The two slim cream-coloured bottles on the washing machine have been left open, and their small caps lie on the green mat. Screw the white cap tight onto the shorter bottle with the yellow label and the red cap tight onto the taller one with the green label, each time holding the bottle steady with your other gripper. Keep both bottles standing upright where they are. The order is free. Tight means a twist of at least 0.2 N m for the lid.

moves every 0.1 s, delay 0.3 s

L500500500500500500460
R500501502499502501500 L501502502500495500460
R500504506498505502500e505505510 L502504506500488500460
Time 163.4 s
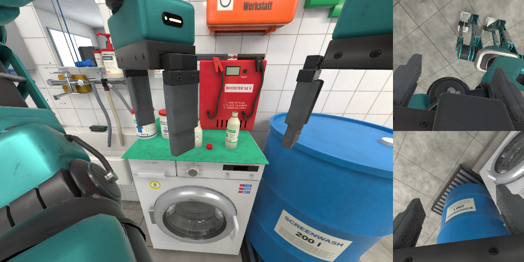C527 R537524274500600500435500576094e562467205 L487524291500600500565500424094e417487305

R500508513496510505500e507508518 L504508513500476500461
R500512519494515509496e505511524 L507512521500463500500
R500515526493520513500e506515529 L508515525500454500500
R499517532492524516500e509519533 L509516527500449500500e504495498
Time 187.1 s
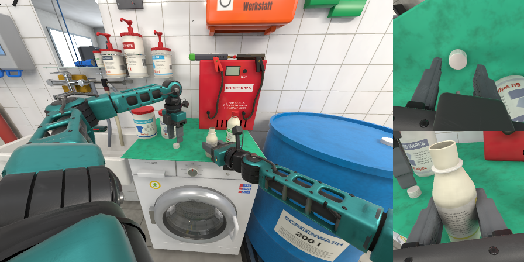C527 R513573365455517588589500545044e572550252 L478576377500600500425500566044e420531333

L500511500
L500506500
hold
hold
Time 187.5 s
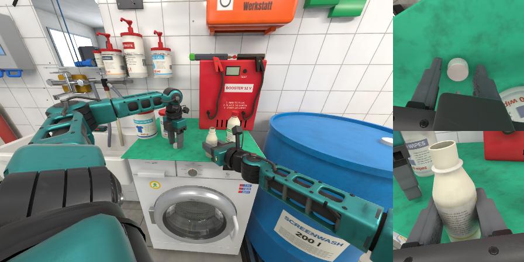C527 R513573365455517588589500545044e572550252 L478583376499600500425500566044e419533332

L500500500500500500460
L500500500500500500460
L500500500500500500460
L500500500500500500467
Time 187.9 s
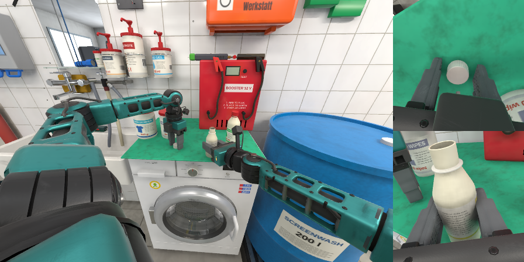C527 R513573365455517588589500545044e572550252 L478584376500600500425500566041e419534332

hold
hold
hold
hold
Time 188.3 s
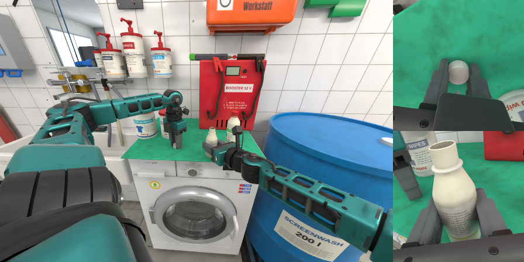C527 R513573365455517588589500545044e572550252 L478584376500600500425500566026e419534332

hold
hold
hold
hold
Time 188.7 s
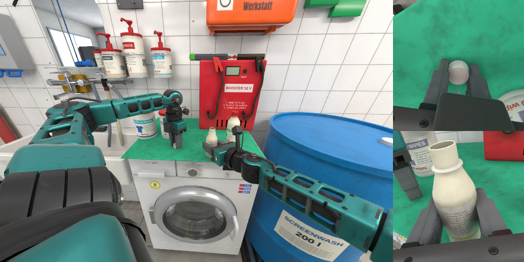C527 R513573365455517588589500545044e572550252 L478584376500600500425500566026e419534332

hold
hold
hold
hold
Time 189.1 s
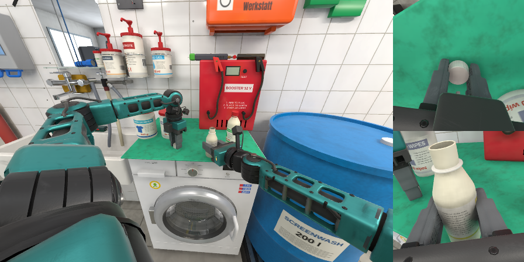C527 R513573365455517588589500545044e572550252 L478584376500600500425500566026e419534332

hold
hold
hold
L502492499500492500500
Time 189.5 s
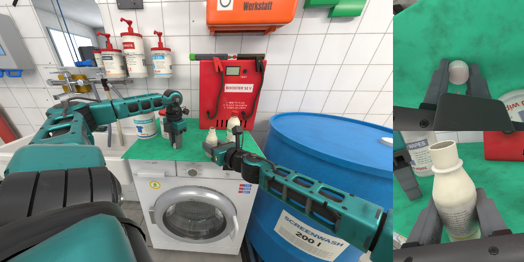C527 R513573365455517588589500545044e572550252 L478584376500600500425500566026e419534332

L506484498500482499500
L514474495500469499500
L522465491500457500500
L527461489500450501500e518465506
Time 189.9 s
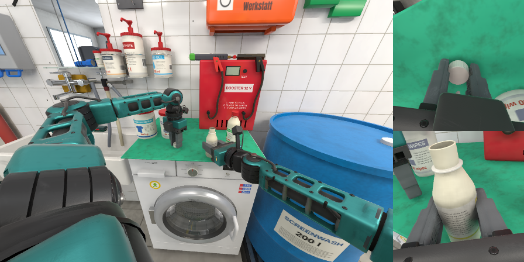C527 R513573365455517588589500545044e572550252 L479582376500600500419500559027e419533332

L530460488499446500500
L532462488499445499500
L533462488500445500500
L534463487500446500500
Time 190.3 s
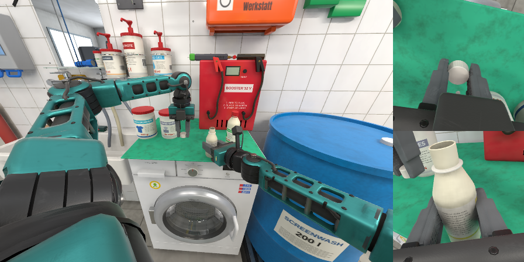C527 R513573365455517588589500545044e571550252 L489566372500600500400500496027e425522334

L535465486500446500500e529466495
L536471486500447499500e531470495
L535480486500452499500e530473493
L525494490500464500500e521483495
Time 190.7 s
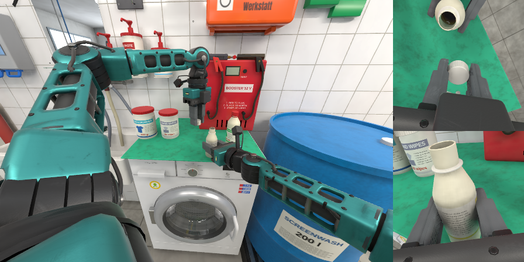C527 R513573365455517588589500545044e571550252 L505548365500600500445500417027e440500333

L513506495500477500500e510494499
L504507499500488499500
hold
hold
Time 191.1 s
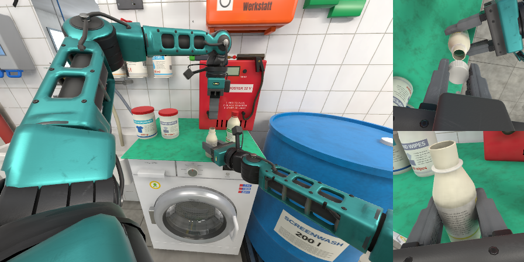C527 R513573365455517588589500545044e571550252 L516543361499600500495500400026e448492331

hold
hold
L500500500
hold
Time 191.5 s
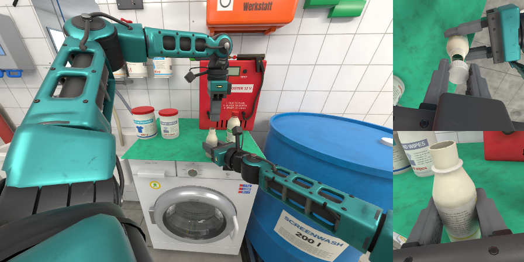C527 R513573365455517588589500545044e572550252 L517545361500600500501500400026e449492331

hold
hold
hold
hold
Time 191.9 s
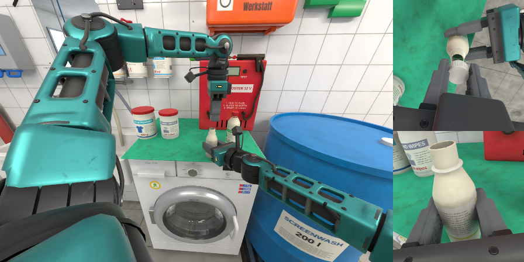C527 R513573365455517588589500545044e572550252 L517545361500600500501500400026e449492331

hold
hold
hold
hold
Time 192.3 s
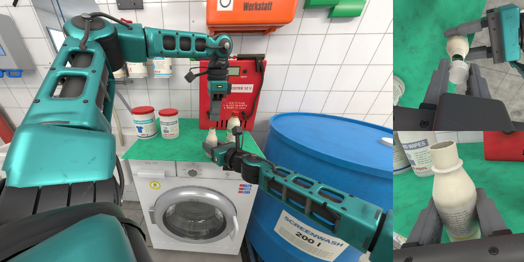C527 R513573365455517588589500545044e572550252 L517545361500600500501500400026e449492331

hold
hold
hold
hold
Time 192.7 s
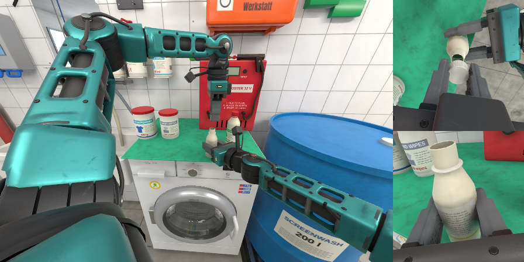C527 R513573365455517588589500545044e572550252 L517545361500600500501500400026e449492331

hold
hold
hold
hold
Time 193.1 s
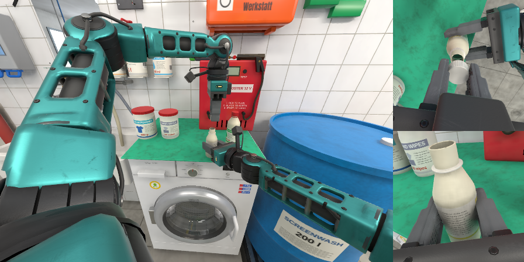C527 R513573365455517588589500545044e572550252 L517545361500600500501500400026e449492331

hold
hold
L498508500
L496515501
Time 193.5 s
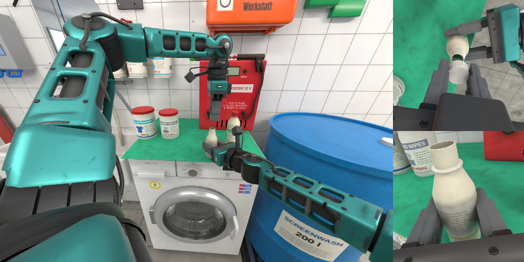C527 R513573365455517588589500545044e572550252 L517545361500600500501500400026e449492331

L496517501
L499516500
L500513500
L500509500
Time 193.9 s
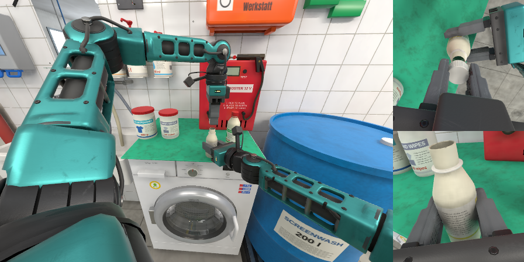C527 R513573365455517588589500545044e572550252 L516549361500600500501500400026e448493332

L500506500
L500504500
L500502500
hold
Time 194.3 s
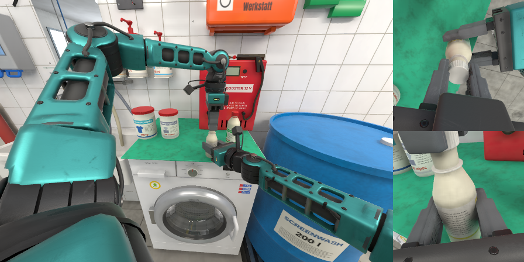C527 R513573365455517588589500545044e572550252 L516554361500600500501500400026e447495333

hold
L500503500
L500505500500502500500
L500504500500511500500
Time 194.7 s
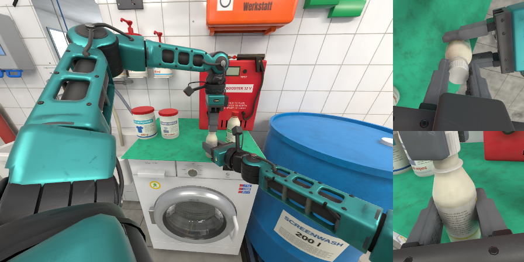C527 R513573365455517588589500545044e572550252 L516555361500600500501500400026e447495333

L500503500500524500500e499507504
L500503500500538500500
L500503500500549500500
L500503500500554500500e498511506
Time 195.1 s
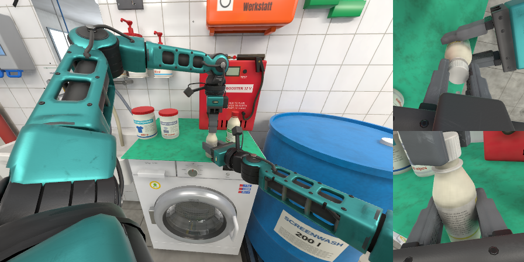C527 R513573365455517588589500545044e572550252 L516556361500600500489500401026e447496333

L500503500500555500500
L500503501500555500500
L500503500500556500500e498510504
L500503500500555500500
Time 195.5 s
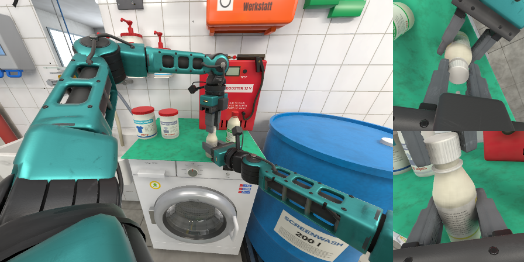C527 R513573365455517588589500545044e572550252 L516556361500600500425500434026e447500335

L500503500500555500500
L500503500500555500500
L500503500500555500500e498509504
L500503500499556500500
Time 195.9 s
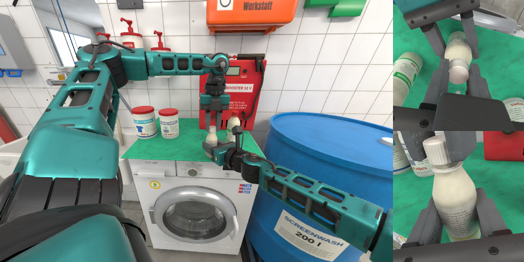C527 R514572365455517588589500545044e572550252 L516556361500600500402500522026e446503337

L500503500499555500500
L500503500500555499500e498508503
L500503500500556499500
L500503500499556500500
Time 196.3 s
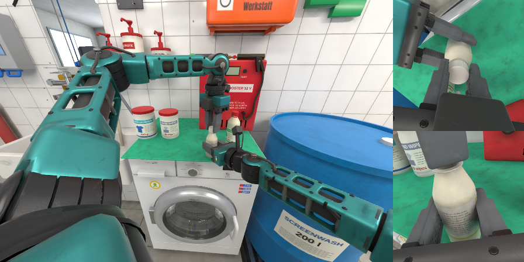C527 R514573365455517588589500545044e572550252 L516556361499600500442500582026e446505338

L500503500499555500500e500507503
L500503500500555500500
L500503500500555500500
L500503500499555500500e500505502
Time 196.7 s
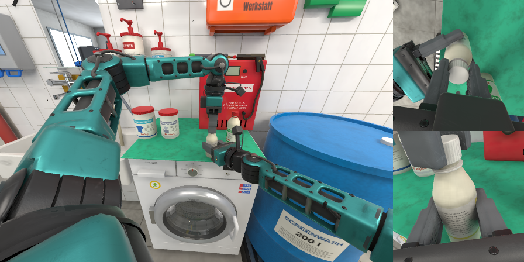C527 R513573365455517588589500545044e572550252 L516556361500600500522500597026e446507339

L500503500499555500500
L500503500500553500500
L500503500500549500500
L500503500499545501500
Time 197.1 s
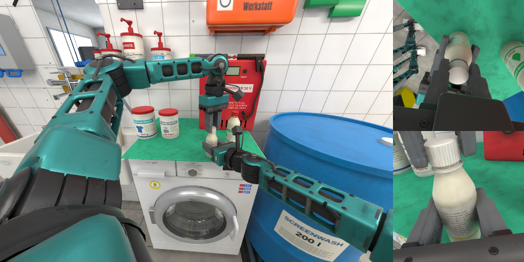C527 R513573365455517588589500545044e572550252 L516556361500600500587500549026e445509340

L500502500500541501500
R500500500500498500500 L500502500500535500500
L500502500500527500500
L500502500500516500500
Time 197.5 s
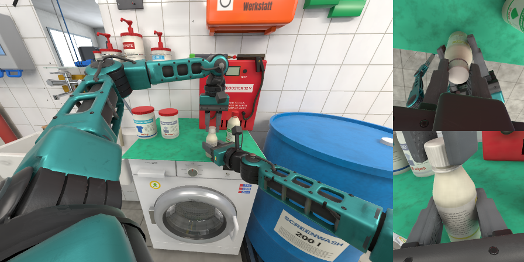C527 R514573365457517589590500544044e572550253 L516556361500600500598500482027e446510340

L500502500500507500500
hold
hold
R499500500500498499522
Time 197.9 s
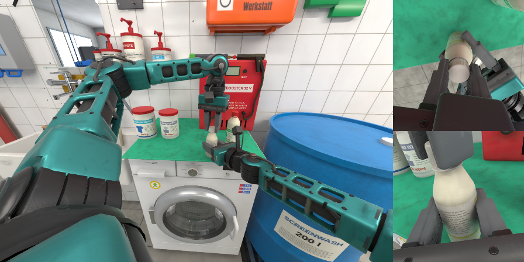C527 R514573365456517588590501544043e572550252 L516557361500600501588500453027e445510340

hold
hold
hold
hold
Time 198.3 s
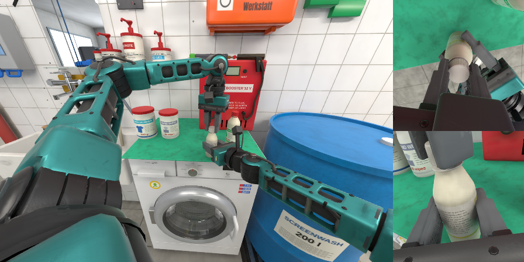C527 R514573365456517588590500545044e572550252 L515557361500600500588500453026e445510340

hold
L500499500
L500492500
R502500498 L499487502
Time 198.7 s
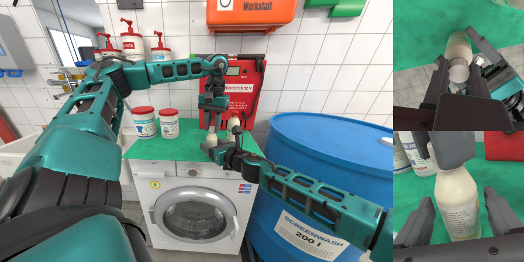C527 R513572365455517588589500546065e572550253 L516557361500600501587500451026e445510340

R503499494 L497488504
R505497489 L493493509
R509496483 L488497515
R511496479 L484500521
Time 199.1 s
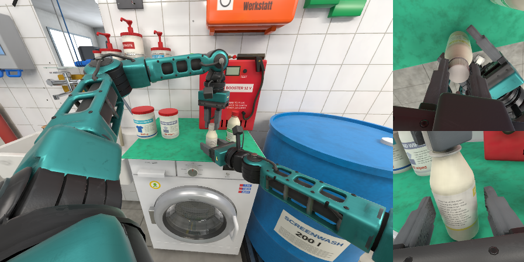C527 R514572364455517588589500546065e572549252 L515553361500600500587500451026e446509340

R512496478 L481500525
R510496482 L480500526
R507497488 L482500523
R503499493 L486503517
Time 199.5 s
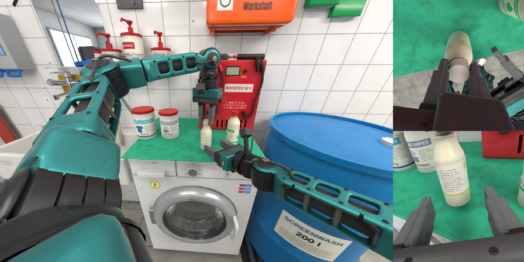C527 R518571356455517588589500546065e580548248 L509552369500600500587500451026e443510339

R501500497 L491507511
L496510506
L499510503e499507502
L500507500500500500520
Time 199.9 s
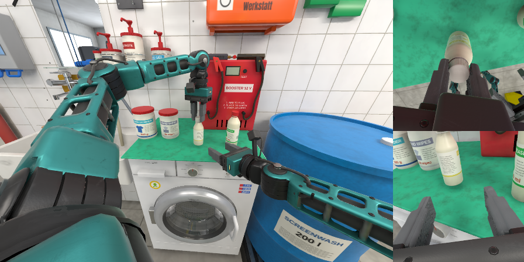C527 R520570351455517588589500546065e586546243 L502553378500600500587500451026e441512339

L500503499
hold
L500501500
hold
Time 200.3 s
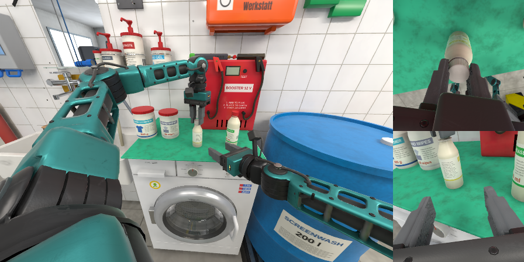C527 R520570351455517588589500546065e586546243 L502556379500600500587500451028e441514340

hold
hold
hold
L499493499500500500504
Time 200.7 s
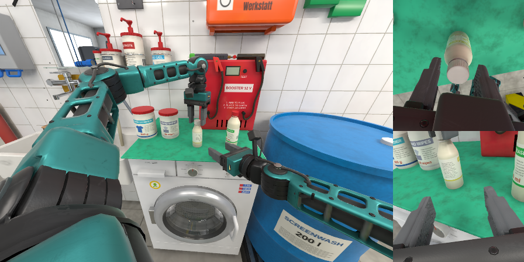C527 R520570351455517588589500546065e586546243 L502557379500600500587500451046e440514340

L498485495500500500517
L495477485
L492472475500500500519
L489474468
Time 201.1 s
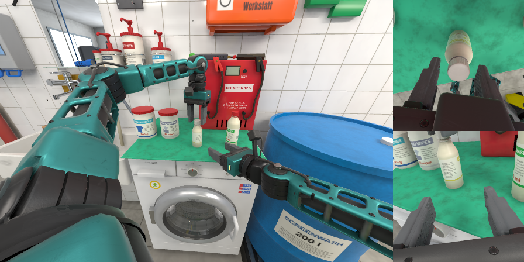C527 R520570351455517588589500546065e586546243 L501555379500600500587500451052e440514340

L489479465499500500508
L491486472
L494492482e491496494
L497497491
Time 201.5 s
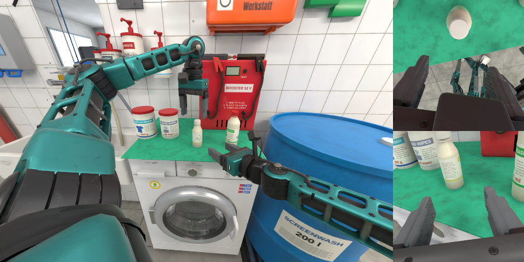C527 R520570351455517587589500546065e586546243 L497544367500600501587500451080e435513337

hold
hold
hold
hold
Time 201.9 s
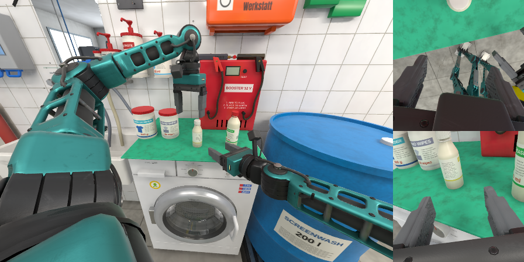C527 R520570351455517588589500546065e586546244 L495540360500600500587500451080e431512335

hold
hold
hold
hold
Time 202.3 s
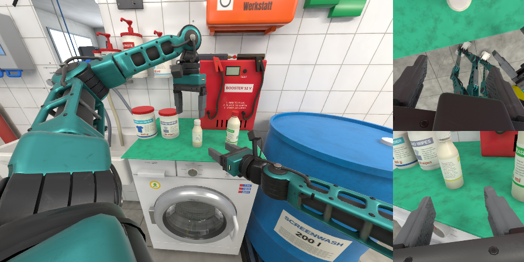C527 R520570351455517588589500546065e586546243 L495540360500600500587500451080e431512335

hold
hold
hold
hold
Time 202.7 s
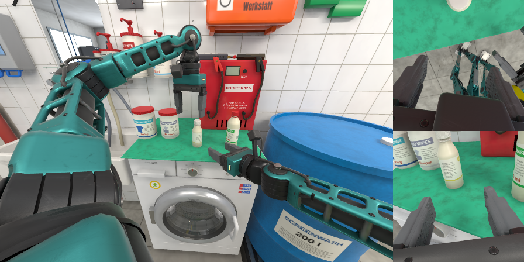C527 R520570351455517588589500546065e586546243 L495540360500600500587500451080e431512335

hold
hold
hold
hold
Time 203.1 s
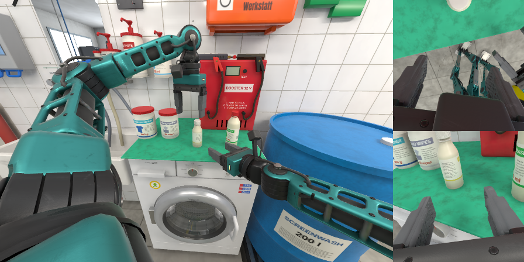C527 R520570351455517588589500546065e586546243 L495540360500600500587500451080e431512335

hold
hold
hold
hold
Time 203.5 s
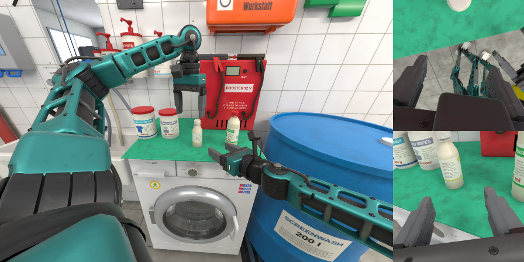C527 R520570351455517588589500546065e586546243 L495540360500600500587500451080e431512335

done
